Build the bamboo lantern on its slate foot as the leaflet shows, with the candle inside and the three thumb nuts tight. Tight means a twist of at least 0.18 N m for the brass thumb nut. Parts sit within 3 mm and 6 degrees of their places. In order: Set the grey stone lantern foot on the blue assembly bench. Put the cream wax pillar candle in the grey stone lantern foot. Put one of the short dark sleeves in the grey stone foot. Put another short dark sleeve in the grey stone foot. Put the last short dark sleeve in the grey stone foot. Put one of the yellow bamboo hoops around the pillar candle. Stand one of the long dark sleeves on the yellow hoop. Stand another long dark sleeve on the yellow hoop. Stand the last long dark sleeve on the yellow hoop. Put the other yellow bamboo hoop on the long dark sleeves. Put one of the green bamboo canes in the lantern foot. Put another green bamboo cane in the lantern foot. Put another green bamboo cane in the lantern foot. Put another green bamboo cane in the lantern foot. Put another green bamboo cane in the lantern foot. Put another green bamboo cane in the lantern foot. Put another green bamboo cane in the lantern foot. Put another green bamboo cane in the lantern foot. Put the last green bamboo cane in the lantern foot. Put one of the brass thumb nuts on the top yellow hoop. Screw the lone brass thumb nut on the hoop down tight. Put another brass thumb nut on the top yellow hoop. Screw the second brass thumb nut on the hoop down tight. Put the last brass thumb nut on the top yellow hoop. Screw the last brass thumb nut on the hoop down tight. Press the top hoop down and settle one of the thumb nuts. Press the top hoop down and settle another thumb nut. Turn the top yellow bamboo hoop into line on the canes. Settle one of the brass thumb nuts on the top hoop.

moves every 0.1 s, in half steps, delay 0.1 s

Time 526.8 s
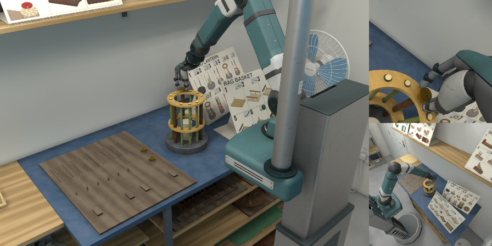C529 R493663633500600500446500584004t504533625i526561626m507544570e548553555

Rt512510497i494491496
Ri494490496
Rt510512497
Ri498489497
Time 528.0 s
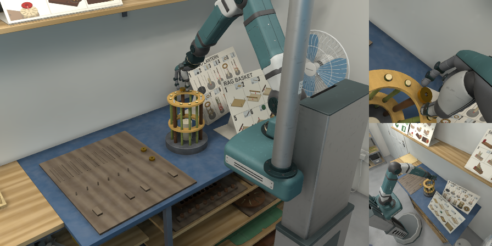C529 R493663633500600500446500584011t502528625i528565626m507544570e548553555

Rt505511499i497490498
Rt509513499i493488497
Rt510508500i494492498
Rt510507499
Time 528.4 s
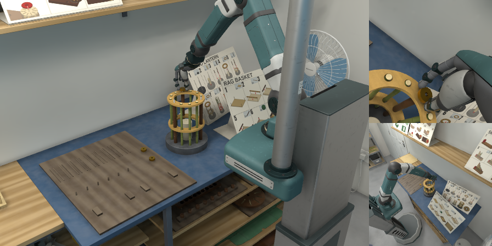C529 R493663633500600500446500584001t501535625i528559626m507544570e548553555

Rt510507499i495492497
Rt511508498i495492497
Rt511508497i494492496
R502500500t512509497i494491496
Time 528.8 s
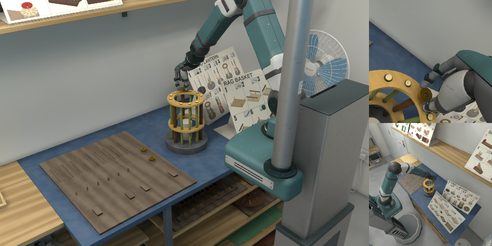C529 R493663633500600500446500584005t504532625i525561626m507544570e548553555

Rt512510497i494491496
Rt510512496i495490496
Rt508512496
Rt502500500i497500500
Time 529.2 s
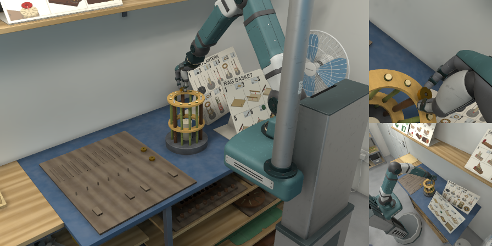C529 R493663633500600500446500584010t514530625i516565625m507544570e548553555

Rt500496500i499503500
Rt500495500i500504500
Rt497497500i504503500
Rt491500500i509500500
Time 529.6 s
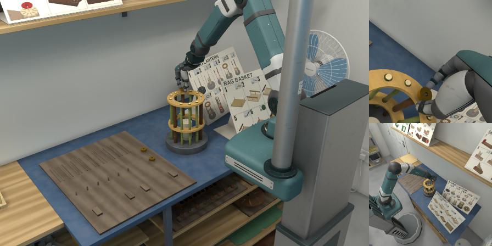C529 R493663633500600500446500584015t515526625i515568625m507544570e548553555

Rt486505500i513496500
Rt486508500i513493500
Rt493508499i507492499
Rt502510499i499490498
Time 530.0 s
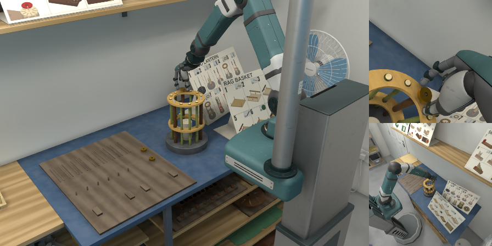C529 R493663633500600500446500584009t500530625i530564626m507544570e548553555

Rt508512499i494488497
Rt509511499i493489497
Rt510507500i495492498
Rt510507499i495492497
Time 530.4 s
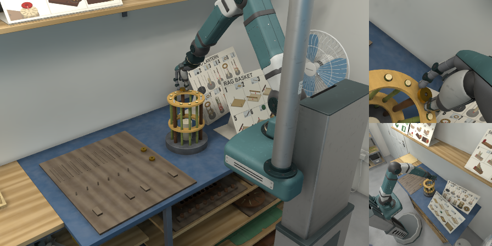C529 R493663633500600500446500584001t502535625i528559625m507544570e548553555

Rt511507498i495492497
Rt511507498i494492497
Rt512508497i494492496
Rt512509497i494491496
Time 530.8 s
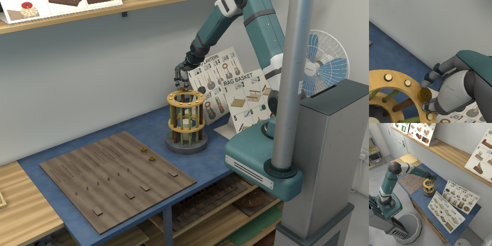C529 R493663633500600500446500584006t505532625i524562626m507544570e548553555

Rt511511497i494490496
Rt510512497i495489497
hold
Rt502498500i499502500
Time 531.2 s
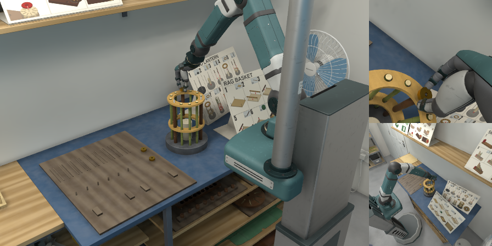C529 R493663633500600500446500584010t514530625i516565626m507544570e548553555

Rt500495499i500504499
Rt498495499i502504499
Rt492498500i506502500
Rt487503500i512498500
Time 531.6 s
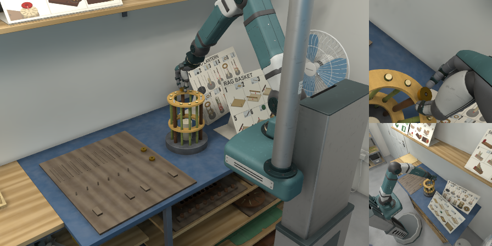C529 R493663633500600500446500584016t515526624i516569625m507544570e548553555

Rt485507500i513494500
Rt490508500i509492500
Rt498509500i502491500
Rt506511499i496489498
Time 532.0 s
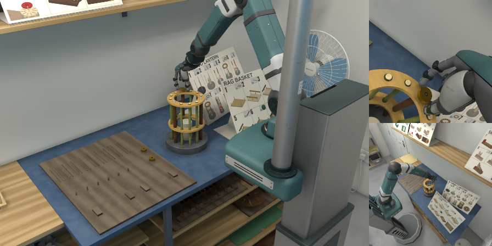C529 R493663633500600500446500584007t499531625i530563625m507544570e548553555

Rt510512499i494488497
Rt510507499i494491497
Rt510507499i495492497
Rt510507499i495492497
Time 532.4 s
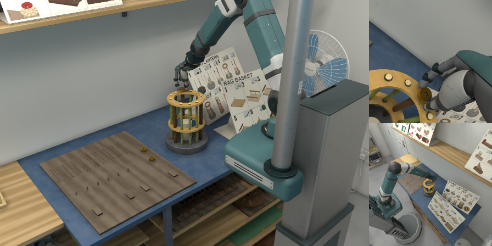C529 R493663633500600500446500584002t502535625i528560626m507544570e548553555

Rt511507498i495492496
Rt512508497i494492496
Rt512509497i493491496
Rt512510497i494490497
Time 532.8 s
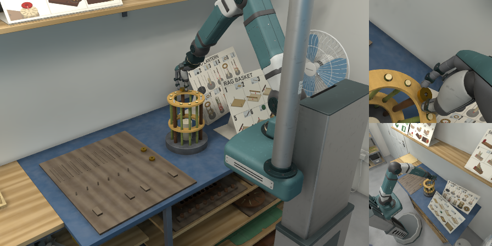C529 R493663633500600500446500584007t507532625i523563625m507544570e548553555

Ri495489497
Rt509512497
Rt503499499i497500499
Rt501496499i499504499
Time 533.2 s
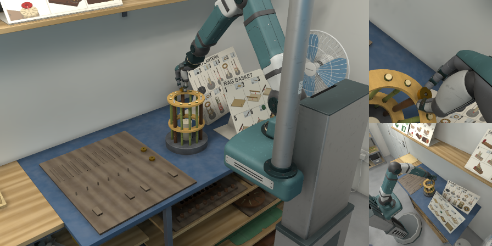C529 R493663633500600500446500584010t515530625i516565626m507544570e548553555

R500500500t500496500
Rt495497500i504502500
Rt490501500i510499500
Rt486505500i514495501
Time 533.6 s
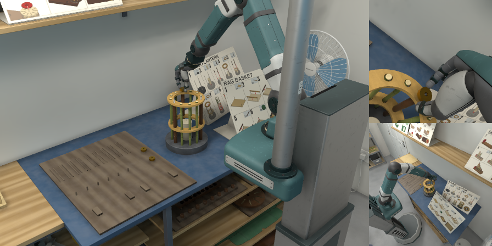C529 R493663633500600500446500584016t513525625i518569625m507544570e548553555

Rt487508500i512493500
Rt494509500i505492500
Rt503511499i498490498
Rt510512499i494488497
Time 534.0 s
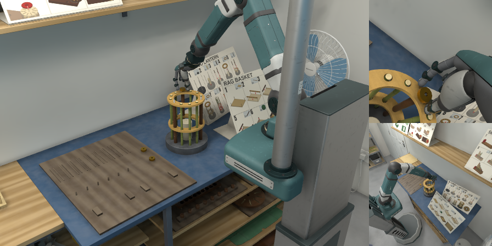C529 R493663633500600500446500584004t499533625i531561625m507544570e548553555

Rt511507499i494491497
hold
Rt510507499i495492497
Rt510507499i494492497
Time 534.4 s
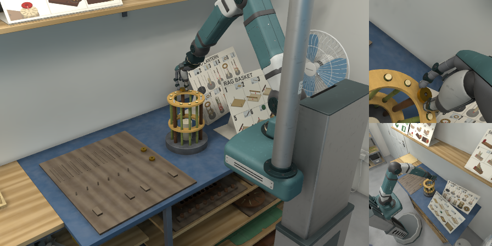C529 R493663633500600500446500584002t503534625i527560625m507544570e548553555

Rt511508498i494492497
Rt512508497i494492496
Rt512510497i494491496
Rt512511496i495490496
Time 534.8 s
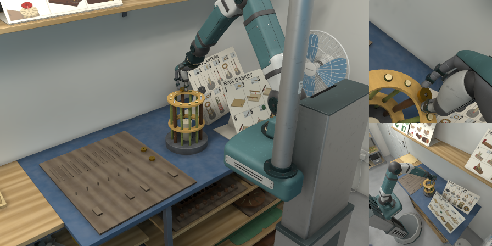C529 R493664633500600500446500584008t507531625i522563626m507544570e548553555

Ri496489497
Rt504500500i496500500
Rt502498500i498503500
Rt501496500i500504500
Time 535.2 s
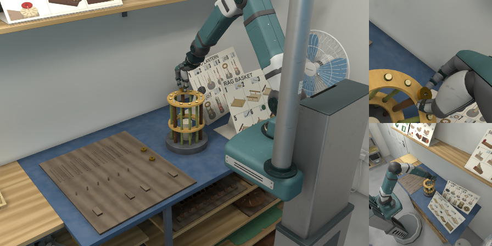C529 R493664633500600500446500584011t514529625i515566626m507544570e548553555

Rt498497500i502503500
Rt493499500i508500500
Rt487503500i513496500
Rt486507500i514493500
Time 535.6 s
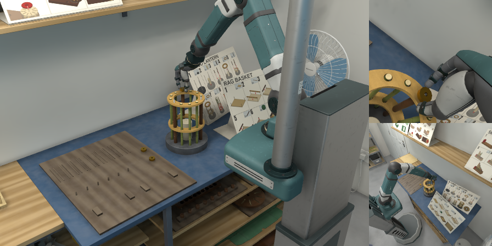C529 R493663633500600500446500584016t510526625i520568626m507544570e548553555

Rt491508499i508493499
Rt500510499i500491498
Rt507512499i494489498
Rt510512499i494488497
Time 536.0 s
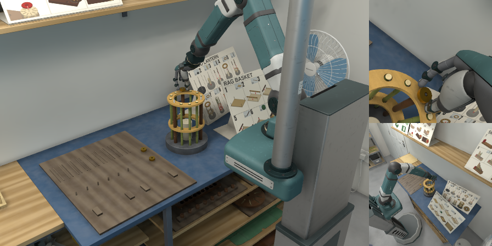C529 R493663633500600500446500584002t500535624i530559625m507544570e548553555

Rt510507500i495492498
hold
Rt510507499i494492497
Rt511507498i494492497
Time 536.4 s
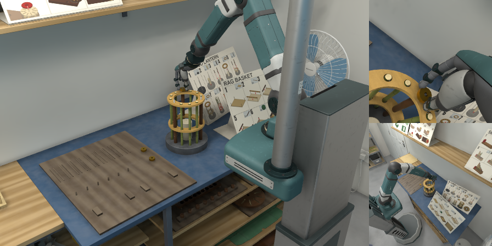C529 R493663633500600500446500584002t503535625i527560626m507544570e548553555

Rt512508497i494492496
Rt512509497i494491496
Rt512510496i494490496
hold
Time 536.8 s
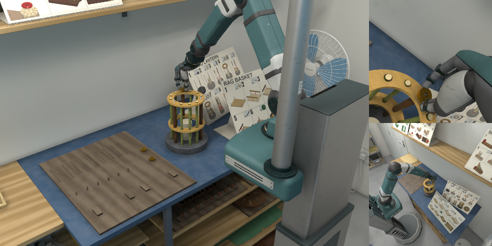C529 R493663633500600500446500584008t508531625i520564626m507544570e548553555

Rt509512497i498489497
Rt503499500i498502500
Rt502496500i499505500
Rt500496500i500504500
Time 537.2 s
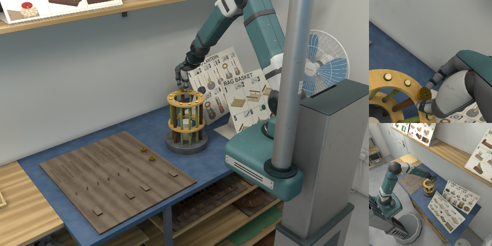C529 R493663633500600500446500584012t514528625i516566626m507544570e548553555

Rt495498500i505502500
Rt489502500i511498500
Rt486506500i514494500
Rt489508499i511492499
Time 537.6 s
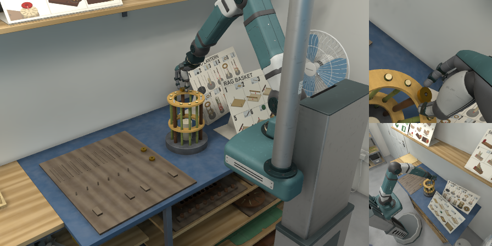C529 R493663633500600500446500584014t507526625i523568626m507544570e548553555

Rt496509500i503492499
Rt505511499i497490498
Rt509512499i493488497
Rt511507499i495491498
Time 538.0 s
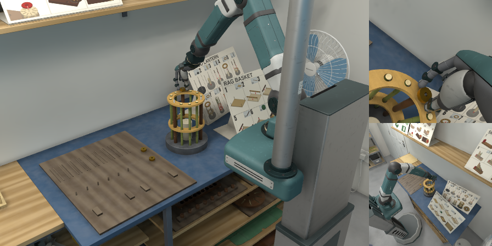C529 R493663633500600500446500584001t501536625i529559625m507544570e548553555

Ri495492497
Ri495492497
Rt510507498i494492496
Rt511508498i494492497
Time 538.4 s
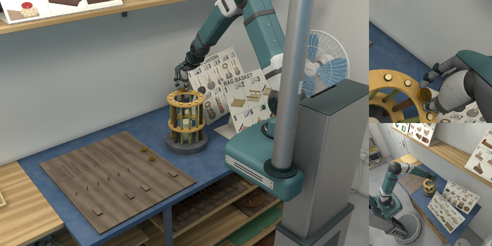C529 R493663633500600500446500584003t504534625i526560626m507544570e548553555

Rt512509497i494492496
Rt512510497i495491497
Rt511511496i495490496
hold
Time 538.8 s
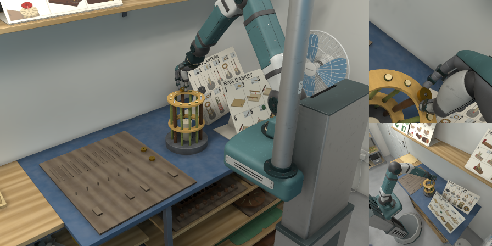C529 R493664633500600500446500584009t510530625i519564626m507544570e548553555

Rt504499500i497501500
Rt502497500i499504500
Rt501496500i499505500
Rt497497500i503503500
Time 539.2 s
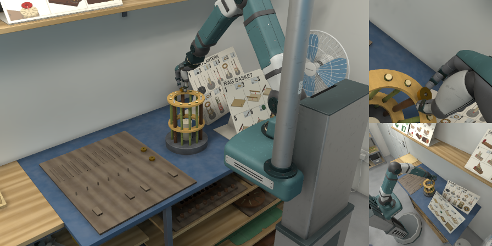C529 R493663633500600500446500584013t515528625i516567626m507544570e548553555

Rt491500500i509500500
Rt486504500i513495500
Rt486507500i513493500
Rt493508499i507492499
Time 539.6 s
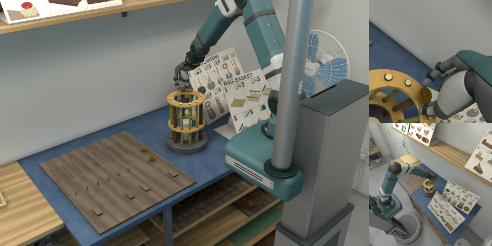C529 R493663633500600500446500584013t504527625i526566626m507544570e548553555

Rt502511499i499491498
Rt508512498i494488497
Rt509511499i493489497
Rt510506500i495492498
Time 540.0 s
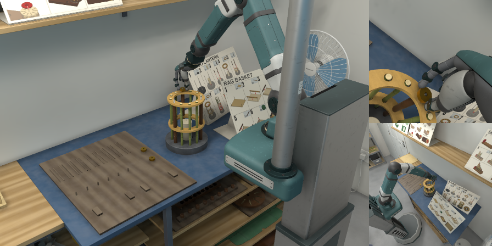C529 R493663633500600500446500584000t501536624i529559625m507544570e548553555

hold
Rt511507499i495493497
Rt511507498i494492497
Rt512508497i493492496
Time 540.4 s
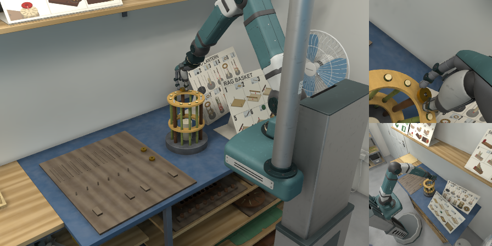C529 R493663633500600500446500584004t504533625i526561626m507544570e548553555

Rt512509497i494491497
Rt511511496i495490496
Rt509512497i496489497
Rt508512497
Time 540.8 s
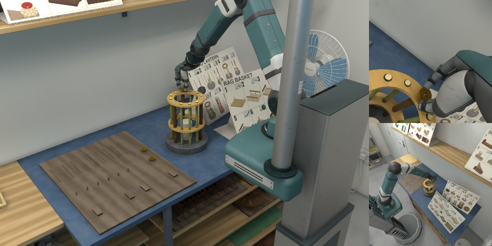C529 R493663633500600500446500584009t512530625i518564626m507544570e548553555

Rt502498500i498502500
Rt501495500i500505500
Rt499496499i502504499
Rt493498500i506502500
